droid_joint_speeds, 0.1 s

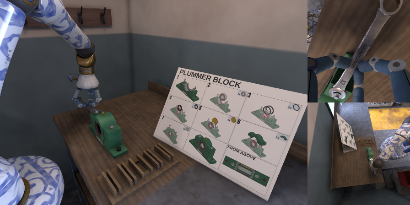R joints 4 26 28 102 -11 58 44, 470 149 939, -7 2 -100, 96 -27 -8, 10, tips 0 -23 133, 7 4 133, -6 4 133. Torso joints 496. Base. Camera 51 -475 1292, 75 50 -43, 56 -83 1

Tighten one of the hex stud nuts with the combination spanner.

[-0.05, 0.04, -0.09, -0.06, 0.01, 0.03, 0.24, 1.00, 0.000, 0.000, 0.000, 0.000, 0.000, 0.000, 0.000, 0.000, 0.000, 0.000, 0.000, 0.000, 0.00]
